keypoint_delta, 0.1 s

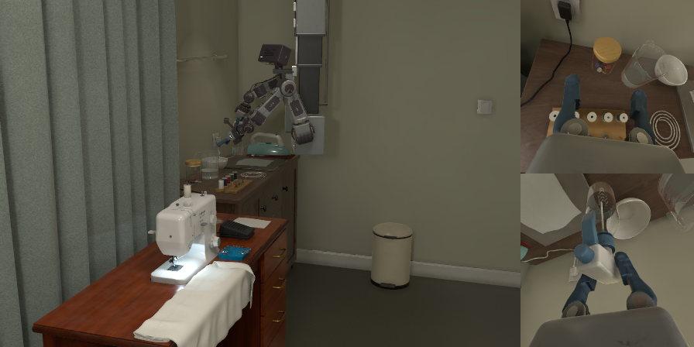R -127 505 3478, -38 91 18, -44 0 -90, 22. L -191 547 3100, -75 57 35, 42 -1 91, 72. Base. Camera 776, 0 22 97, 100 0 0

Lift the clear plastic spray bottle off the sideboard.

R505490531472499445507499479 L484496477493513482506508477 B500500500
